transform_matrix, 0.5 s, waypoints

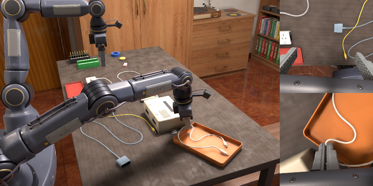R 712 -13 41, 21 6 -98, -29 -95 -12, 2. L 419 299 240, 0 0 -100, 0 -100 0, 110. Camera 353 -879 689, 17 86 -47, 98 -21 -4
right matrix: 0.936 -0.287 0.206 0.712 -0.304 -0.951 0.058 -0.013 0.180 -0.117 -0.977 0.041; gripper: 0.002
left matrix: 1.000 0.000 -0.002 0.419 0.000 -1.000 -0.001 0.299 -0.002 0.001 -1.000 0.240; gripper: 0.110

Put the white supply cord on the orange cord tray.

right matrix: 0.724 -0.596 0.347 0.757 -0.655 -0.752 0.073 -0.050 0.217 -0.280 -0.935 0.024; gripper: 0.000
left matrix: 1.000 0.000 -0.001 0.419 0.000 -1.000 0.000 0.299 -0.001 0.000 -1.000 0.240
